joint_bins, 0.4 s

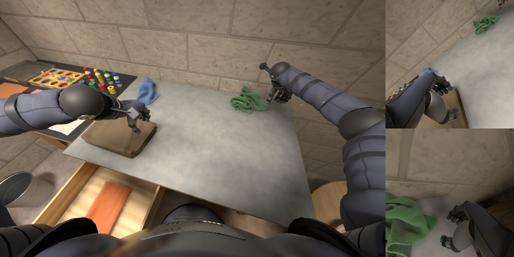R joints 78 43 -81 62 45 -85 88, 675 -440 898, 0 0 -100, 40 -92 0, 40, tips 15 19 124, 21 75 126, 4 75 125, -13 76 121, -28 77 109. L joints 97 67 -93 138 62 -71 62, 432 191 987, 0 0 -100, -96 26 0, 44, tips 14 -17 124, 21 -76 125, 4 -76 126, -12 -77 121, -28 -79 109. Torso joints 662. Base. Head 0 53. Camera 124 0 1366, 61 0 -80, 0 -100 0

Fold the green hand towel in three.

122 112 128 97 125 145 121 94 128 130 128 128 126 128 128 126 128 128 126 128 128 127 128 128 128 128 128 128 128 128 117 128 128 128 128 128 128 128 128 128 128 128 128 128 128 128 128 128 128 128 128 128
